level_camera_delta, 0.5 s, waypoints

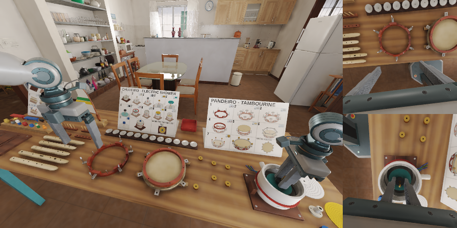R 419 471 251, 0 100 0, 32 0 95, 27. L -338 347 331, 0 100 0, 99 0 -15, 128. Base. Camera 584, 0 55 83, 100 0 0

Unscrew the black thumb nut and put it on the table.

R500500500501390500473 L500500500500500500500 B500500500
